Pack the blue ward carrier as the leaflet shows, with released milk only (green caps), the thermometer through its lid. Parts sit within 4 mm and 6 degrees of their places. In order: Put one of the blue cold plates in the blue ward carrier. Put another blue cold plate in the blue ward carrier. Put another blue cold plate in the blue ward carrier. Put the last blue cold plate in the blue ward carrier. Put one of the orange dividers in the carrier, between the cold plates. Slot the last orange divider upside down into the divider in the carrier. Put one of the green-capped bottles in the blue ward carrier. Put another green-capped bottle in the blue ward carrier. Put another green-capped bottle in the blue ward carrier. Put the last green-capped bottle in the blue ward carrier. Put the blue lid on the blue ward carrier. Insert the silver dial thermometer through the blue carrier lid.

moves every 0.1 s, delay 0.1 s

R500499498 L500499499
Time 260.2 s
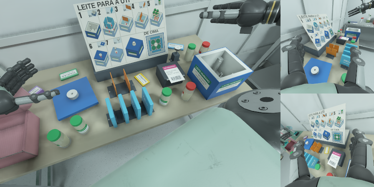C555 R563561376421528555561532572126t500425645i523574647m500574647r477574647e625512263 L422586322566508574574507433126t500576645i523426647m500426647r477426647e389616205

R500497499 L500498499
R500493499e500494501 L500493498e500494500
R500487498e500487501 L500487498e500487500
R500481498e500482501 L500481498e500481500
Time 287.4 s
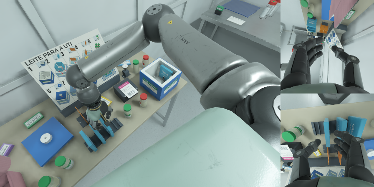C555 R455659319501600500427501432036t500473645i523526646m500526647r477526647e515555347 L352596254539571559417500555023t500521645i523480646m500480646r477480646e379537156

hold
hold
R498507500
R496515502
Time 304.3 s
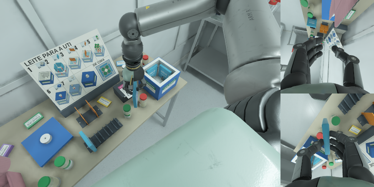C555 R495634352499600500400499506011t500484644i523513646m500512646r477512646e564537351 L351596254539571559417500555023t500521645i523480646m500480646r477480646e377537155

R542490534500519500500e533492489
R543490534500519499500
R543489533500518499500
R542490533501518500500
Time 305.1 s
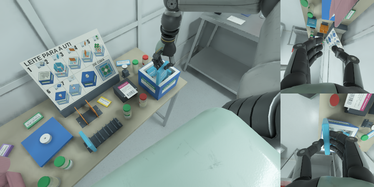C555 R532626382500600500419500559011t500484644i523513646m500512646r477512646e590536341 L351595254539571559417500555023t500521645i523480646m500480646r477480646e377537155

R526506520501512500500t500523489i500486494m500486494
R513514509500505500500
R504511502500501499500
R501503499
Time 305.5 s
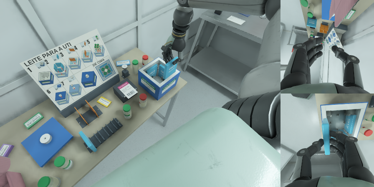C555 R543629392500600500431500572011t500484644i523513646m500512646r477512646e592538340 L351596254539571559417500555023t500521645i523480646m500480646r477480646e377537155

hold
hold
hold
hold
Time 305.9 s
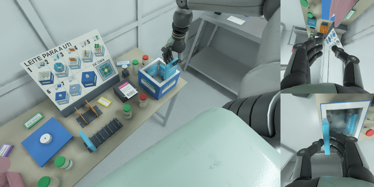C555 R544630392501600500431500572011t500484644i523513646m500512646r477512646e592538340 L351596254539571559417500555023t500521645i523480646m500480646r477480646e377537155

R496505503501501502500
R491511507502501503500
R494517505
R498521501501500501500
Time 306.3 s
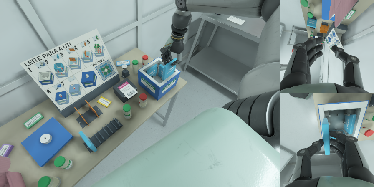C555 R542632393498600501432498573011t500484644i523513646m500512646r477512646e591539341 L351596254539571559417500555023t500521645i523480646m500480646r477480646e377537155

R501524498
R503526497
R503527498
R502528499501500501500
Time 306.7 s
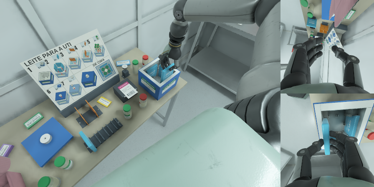C555 R541643394498600502432497573011t500484644i523513646m500512646r477512646e590543342 L351596254539571559417500555023t500521645i523480646m500480646r477480646e377537155

R501525499
R501520498501500501500
R501510499
hold
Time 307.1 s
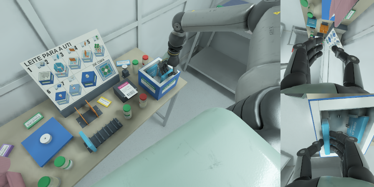C555 R542654393497600502432496573011t500484644i523513646m500512646r477512646e589548343 L351596254539571559417500555023t500521645i523480646m500480646r477480646e377537155

hold
hold
R502499498
R503499497t500520491m500488495r500487495
